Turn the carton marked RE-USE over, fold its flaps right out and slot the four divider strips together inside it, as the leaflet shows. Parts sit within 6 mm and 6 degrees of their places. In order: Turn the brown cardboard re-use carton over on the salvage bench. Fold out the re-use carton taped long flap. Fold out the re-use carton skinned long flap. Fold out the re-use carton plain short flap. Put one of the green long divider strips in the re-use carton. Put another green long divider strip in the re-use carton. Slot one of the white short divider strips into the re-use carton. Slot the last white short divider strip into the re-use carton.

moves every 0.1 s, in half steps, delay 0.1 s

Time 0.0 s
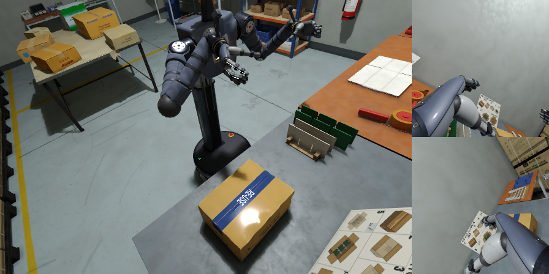C545 R526587411587520455453510412096t515488623i521606624m504606625r487607622l472604602e445623418 L603609509452508413420536547096t515512623i521394624m504394625r487393622l472396602e573673607

hold
R500494500 L500494500
R500480500e500482500 L500480500e502482499
R500464500e500464500 L500464500e500464500
R498458501e500458500 L498458501e498458501
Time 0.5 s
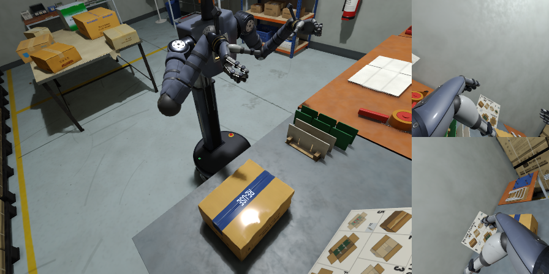C545 R526583411587520455453510412096t515488623i521606624m504606625r487607622l472604602e445621418 L603605509452508413420536547096t515512623i521394624m504394625r487393622l472396602e574671606

R498462501e498462501 L498462501e498460501
R500472500e497468502 L500472500e496468500
R500486500 L502488499e496484500
Le499498498
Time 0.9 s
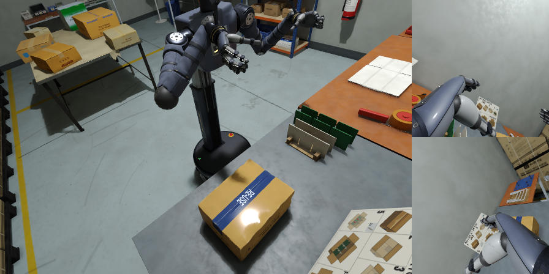C545 R526576411587520455453510412096t515488623i521606624m504606625r487607622l472604602e445613418 L603598509452508413420536548096t515512623i521394624m504394625r487393622l472396602e573663607

L500498500
hold
R500500500
hold
B500500494
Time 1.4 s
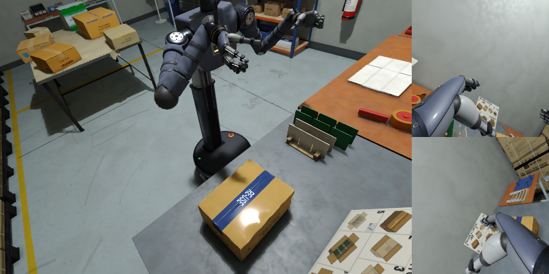C545 R526576411587520455453510412096t515488623i521606624m504606625r487607622l472604602e445612418 L603598509452508413420536547096t515512623i521394624m504394625r487393622l472396602e573662606

L500500500 B500500485
B500500473
R496500497 B500500463
L496500497 B500500453
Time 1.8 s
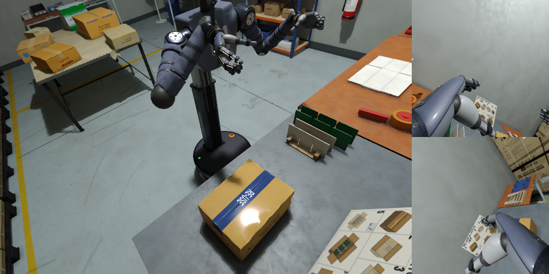C545 R522576410586520452450510414096t515488623i521606624m504606625r487607622l472604602e439613420 L602598505449507414421536550096t515512623i521394624m504394625r487393622l472396602e576662603

B500500445
B500500438
R498500501 L499498498 B500500433
B500500428
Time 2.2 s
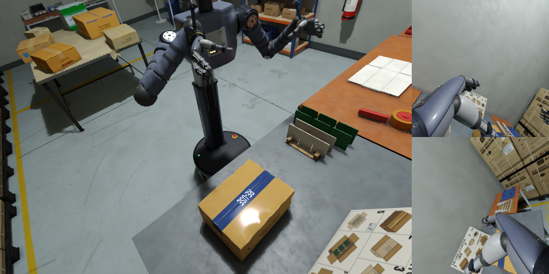C545 R496576405576520438435510424096t515488623i521606624m504606625r487607622l472604602e418613429 L592598485435508425431536563096t515512623i521394624m504394625r487393622l472396602e583662587

B500500425
R498498501 B500500423
R498498501 B500500423
B500500425
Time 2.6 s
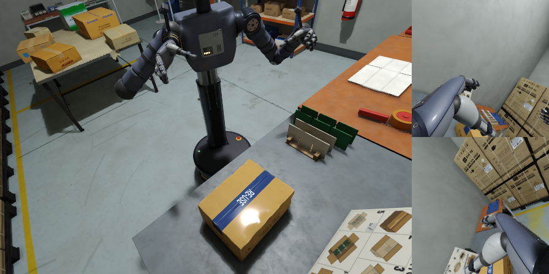C545 R463576407560520422420510441096t515488623i521606624m504606625r487607622l472604602e393613447 L575598461419507442448536577096t515512623i521394624m504394625r487393622l472396602e590662563

B500500428
B500500433
B500500439
B500500446
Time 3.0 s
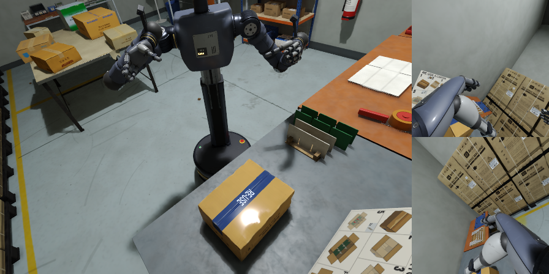C545 R432576415541520411409510460096t515488623i521606624m504606625r487607622l472604602e373612470 L553598444408508461466536587096t515512623i521394624m504394625r487393622l472396602e591662539

B500500455
L503500501 B500500464
B500500474
R503500498 B500500485
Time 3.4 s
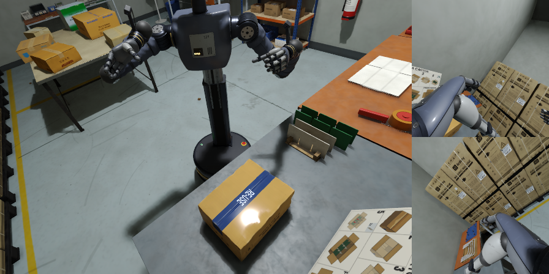C545 R415576423529520406404510473096t515488623i521606624m504606625r487607622l472604602e363612487 L539598436404508474478536591096t515512623i521394624m504394625r487393622l472396602e588662524

R505500497 L504500503 B502500494
B510500492
B523500483
B537499473
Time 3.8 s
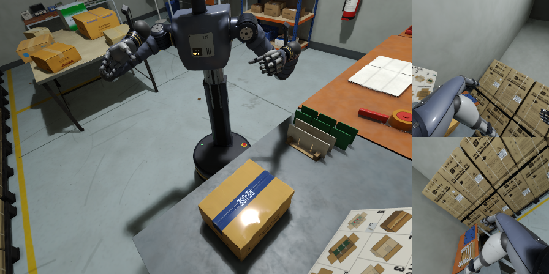C545 R409576426524520405403510477096t515488623i521606624m504606625r487607622l472604602e361613490 L534598433403507478482536591096t515512623i521394624m504394625r487393622l472396602e587662519

R490506487 L491504484 B548498464
B555498459
B558498458
B557498458
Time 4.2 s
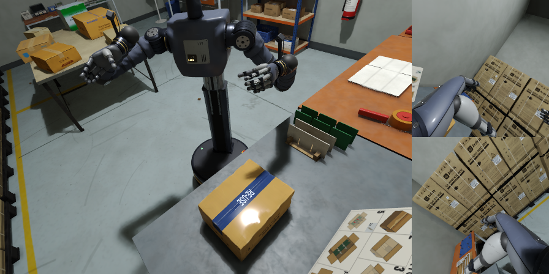C545 R392576414514520403401510488096t515488623i521606624m504606625r487607622l472604602e351612484 L517598407401507489492536593096t515512623i521394624m504394625r487393622l472396602e579662488

B552498461
B543499468
B530499477
R504498507 L504498507 B516499487
